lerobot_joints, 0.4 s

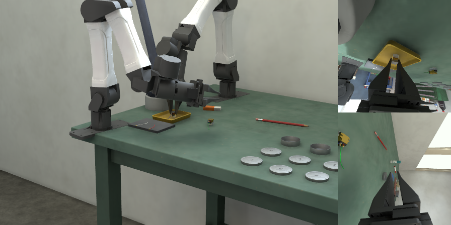R joints 17 -4 160 -52 50 72, 333 -70 114, 53 83 -18, -4 24 97, 15. L joints 81 7 122 21 101 19, 132 -55 24, 25 -44 -86, 86 51 -1, 16. Camera 1432 -1308 522, -70 66 -27, 69 73 0
{"right_j1.pos": 16.9, "right_j2.pos": -3.8, "right_j3.pos": 159.6, "right_j4.pos": -52.2, "right_j5.pos": 50.4, "right_j6.pos": 72.0, "right_grip.pos": 19, "left_j1.pos": 81.3, "left_j2.pos": 6.9, "left_j3.pos": 122.5, "left_j4.pos": 21.5, "left_j5.pos": 100.6, "left_j6.pos": 19.5, "left_grip.pos": 21}

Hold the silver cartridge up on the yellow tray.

{"right_j1.pos": 16.9, "right_j2.pos": -3.8, "right_j3.pos": 159.6, "right_j4.pos": -52.2, "right_j5.pos": 50.4, "right_j6.pos": 72.0, "right_grip.pos": 14, "left_j1.pos": 81.1, "left_j2.pos": 5.9, "left_j3.pos": 122.2, "left_j4.pos": 21.3, "left_j5.pos": 98.5, "left_j6.pos": 18.8, "left_grip.pos": 17}
